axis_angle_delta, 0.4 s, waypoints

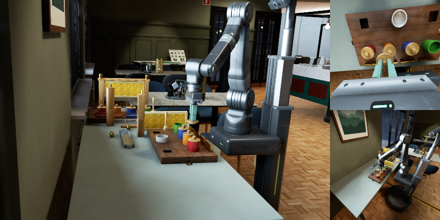R 377 197 158, 0 1 -100, -2 -100 -1, 14. Base. Camera 820 1559 503, -22 -95 -22, -98 21 4

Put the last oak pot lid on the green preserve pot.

position: 0.4 -16.4 0.3; rotation: -1.00 -0.03 -0.01 0.5; gripper: 0.7
base: 0.0 0.0 0.0
